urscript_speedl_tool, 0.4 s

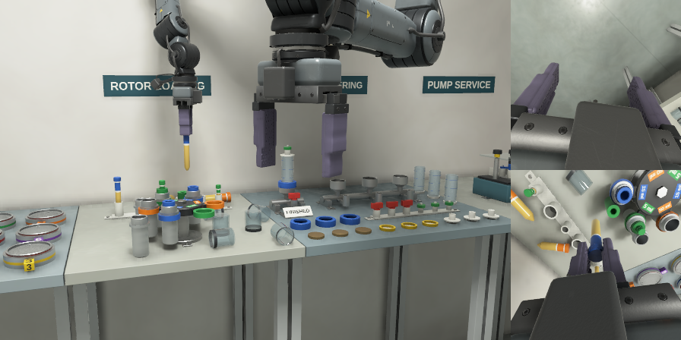R -197 125 1332, 0 100 0, -6 0 -100, 20. L 52 93 577, 0 100 0, -72 0 69, 94. Base. Camera 394, 0 18 98, 100 0 0

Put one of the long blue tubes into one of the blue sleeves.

speedl(in_tool([0.067, 0.144, 0.035, -0.01, 0.00, 0.33]), a=5) # right
rq_move(214) # right
speedl(in_tool([0.000, 0.000, 0.000, 0.00, 0.00, 0.00]), a=5) # left
rq_move(0) # left
set_base([0.000, 0.000, 0.000])
